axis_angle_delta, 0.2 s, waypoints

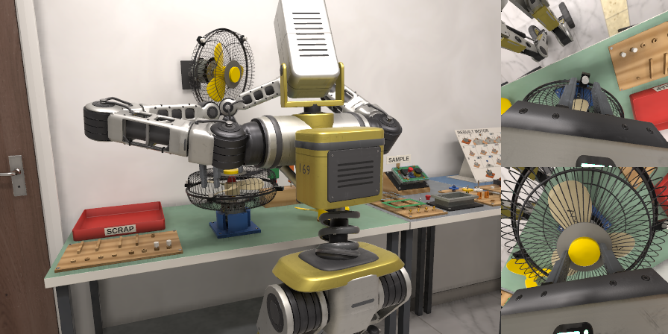R 409 89 214, 1 0 -100, 65 76 0, 54. L 278 202 199, 0 0 -100, 66 75 0, 29. Base. Camera -714 473 407, 92 -37 -16, -38 -92 -4

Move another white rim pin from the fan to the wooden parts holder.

right position: 0.0 0.0 -1.5; rotation: -0.63 0.75 -0.18 0.4; gripper: 4.4
left position: 0.2 0.0 -0.2; rotation: -0.88 0.42 0.23 0.2
base: 0.0 0.0 0.0
